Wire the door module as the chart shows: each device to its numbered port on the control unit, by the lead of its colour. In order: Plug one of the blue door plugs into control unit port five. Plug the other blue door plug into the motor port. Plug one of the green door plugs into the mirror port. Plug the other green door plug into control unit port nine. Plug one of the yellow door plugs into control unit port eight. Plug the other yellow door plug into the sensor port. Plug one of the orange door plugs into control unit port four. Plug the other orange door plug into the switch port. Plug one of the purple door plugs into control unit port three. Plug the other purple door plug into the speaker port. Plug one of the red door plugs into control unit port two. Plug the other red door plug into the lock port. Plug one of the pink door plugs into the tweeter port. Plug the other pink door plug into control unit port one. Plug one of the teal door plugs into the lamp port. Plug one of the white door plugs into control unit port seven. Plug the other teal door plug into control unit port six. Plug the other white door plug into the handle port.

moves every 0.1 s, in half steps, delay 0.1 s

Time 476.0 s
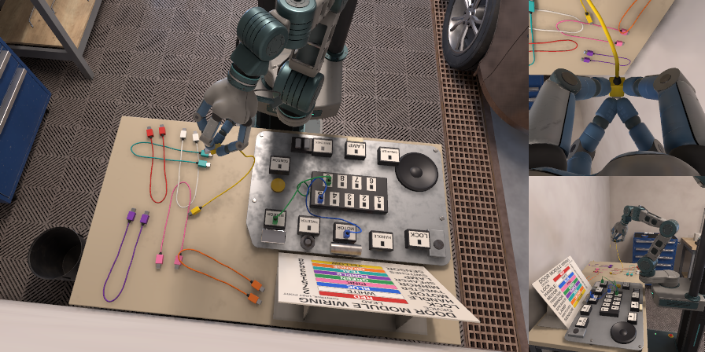C568 R475681342460582460464446424012t500478656i522500656m500509651r491500651e538647424

R570570487546440507500
R573564492543438508500
R577552497539436507500
R582542501533434508500
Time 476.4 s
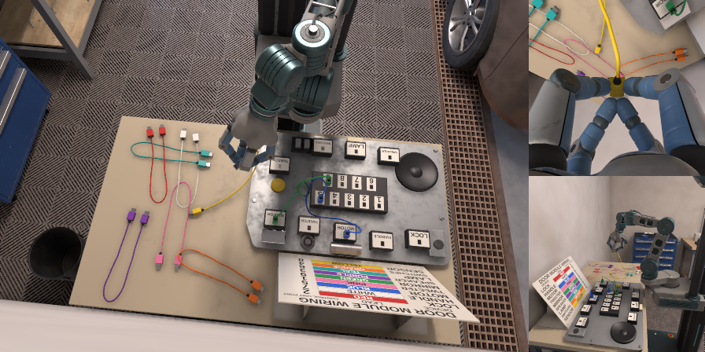C568 R492698339470592476511478403012t500478656i522500656m500509651r491500651e540643418

R584534505529432508500
R585530508529432508500
R585528508529432508500
R583528506529430508500
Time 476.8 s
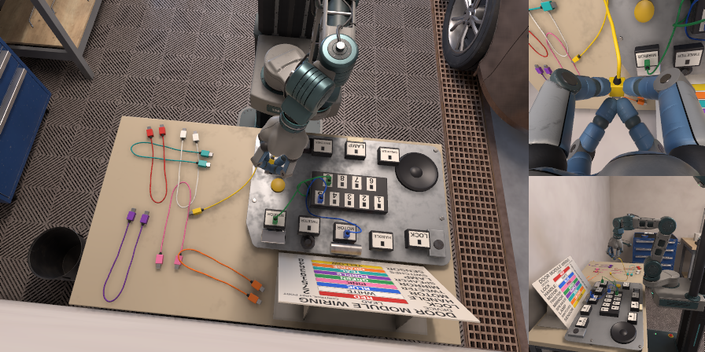C568 R510705340474595483557501418012t500478656i522500656m500509651r491500651e542643419

R583526506528430509500
R583526506529432510500
R586526506531434512500
R586528506533434513500
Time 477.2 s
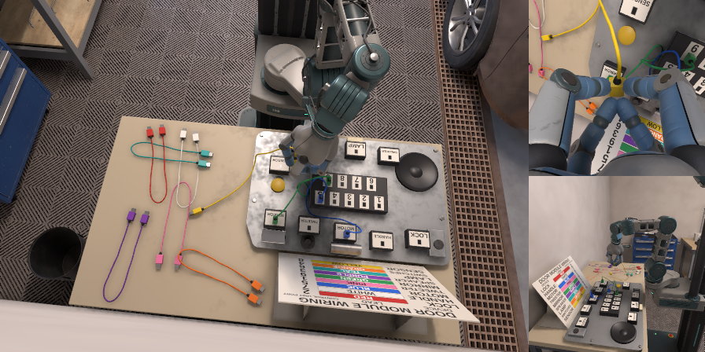C568 R525710342474596489586517452012t500478656i522500656m500509651r491500651e544642416

R588530507533434516500
R589532508535436517500
R595536507534436518500
R599544508534436518500t500513494i476501486m500491494r509500494
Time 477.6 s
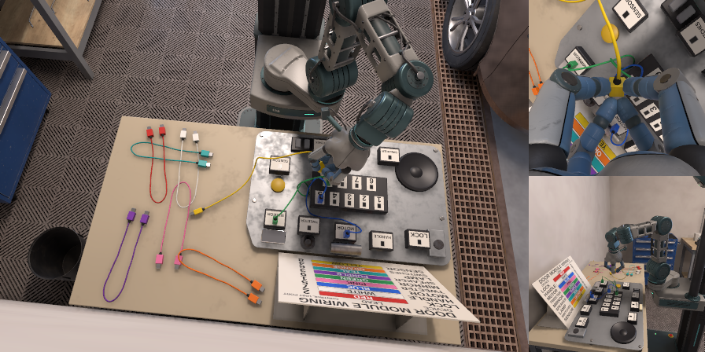C568 R543717343467594499594533503012t500478656i522500656m500509651r491500651e552642407

R608556509534442521500t500511496i479501489m500495497r506500497
R608568509533448523500t500513495i477501487m500492495r509500495
R590576506527462521500t500512495i478501488m500493496r507500496
R563576507521476519500t500514493i477501487m500492495r509500494
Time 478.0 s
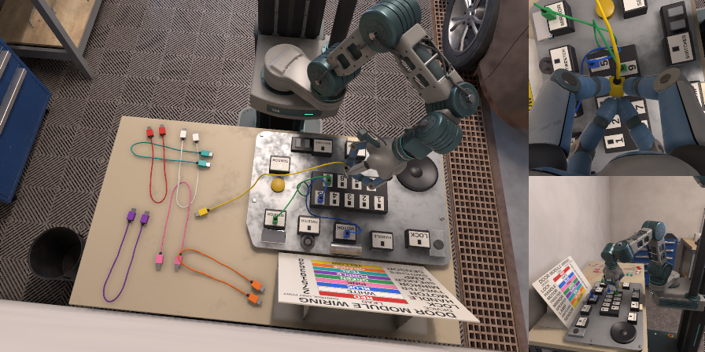C568 R568730345450586505574540554013t500478657i522500656m500510651r490500651e575651392

R538558505513486514500t500515492i474501485m500489493r512500492
R523538501505492506500t500516492i473501484m500488492r513500492
R510516500502498501500
Rt500514494i475501486m500491495r510500494
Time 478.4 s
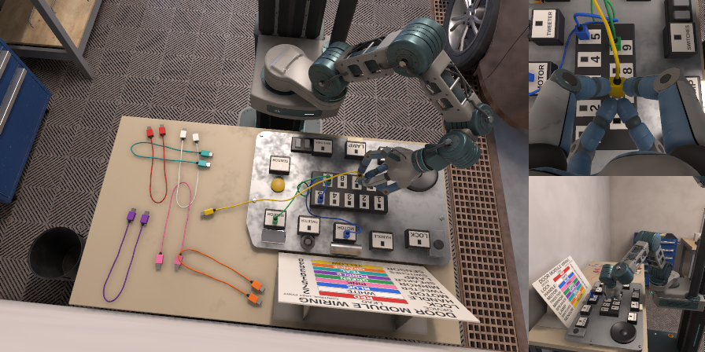C568 R575740346442581507565541564012t500478656i522500656m500510651r491500651e584657388

Rt500508496i483501491m500498499r502500498
Rt500505498i488501494m500503501r498500501
Rr498500501
hold
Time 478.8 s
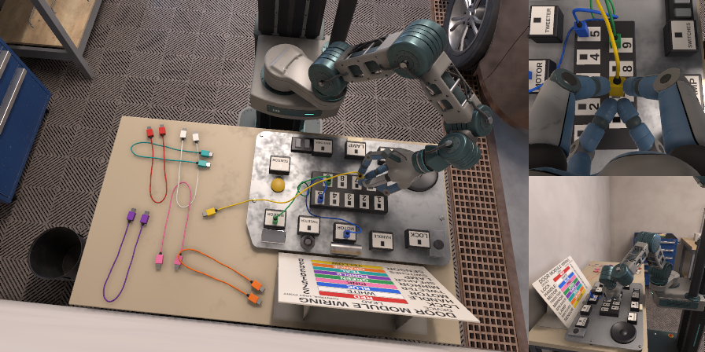C568 R575741346442581507565541564015t500477657i522500656m500511651r489500651e584657388

R492500502499498502500i490500495m500501501r499500500
R481502504499496504500t500505498i491500496m500502501r498500501
R468502504501496506500
R458504505503496507500i491500496m500502501r498500501e494494505
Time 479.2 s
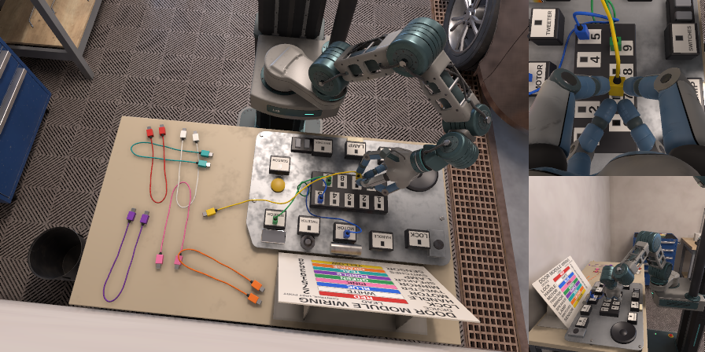C568 R574741346441580506564542565018t500477657i523500656m500514652r487500652e583656389

R456508504503494509500i492500497e497496505
R464516507503494509500i491500496
R473522503502494508500t500507497i489500495m500498499r502500499
R487526501501496506500t500504499i492500497m500501501r499500501
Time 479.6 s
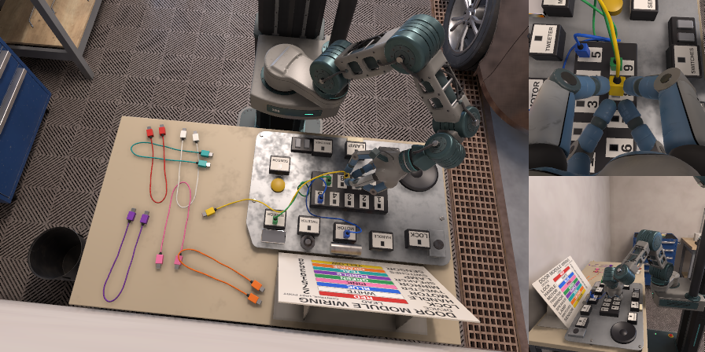C568 R565743347436576505559544568020t500476657i523500656m500515653r486500653e582655389

R499526502499498504500
R500522500m500502501r498500501
R500518500t500505498i493499497
R500514500
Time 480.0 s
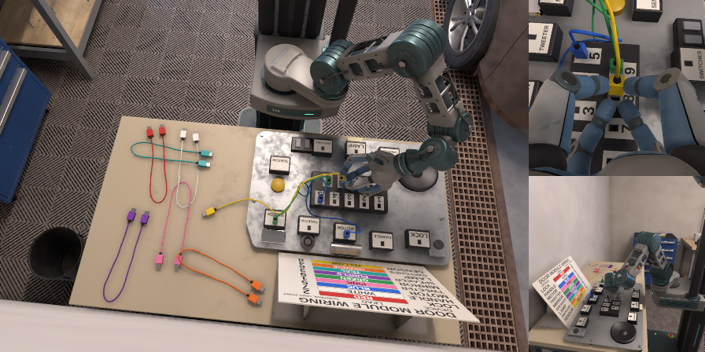C568 R564748347433574504556546569021t500476658i523500656m500516654r485500654e584657388

R500512500
R500510500
R500508500
R500506500t500505498i492499497m500499500r501500500
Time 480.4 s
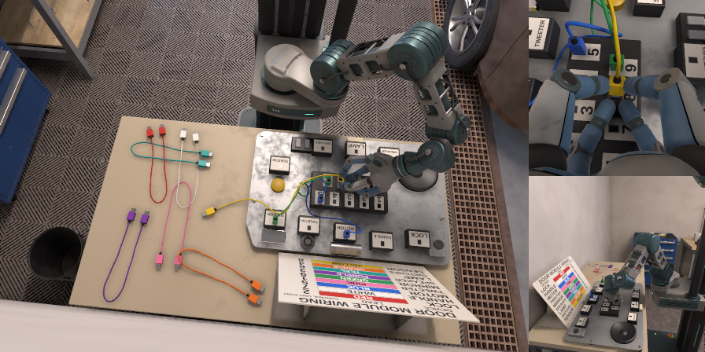C568 R564751348433574504556546569021t500476657i523500656m500516654r484500654e585658387

R501504498500500493500t500507497i490499495m500497498r503500498
R501502498501500484500t500508497i488499495m500495498r505500498
R503496499501500474500t500509496i486499493m500494497r506500497
R503494499501500467500t500510496i484499493m500494497r506500497
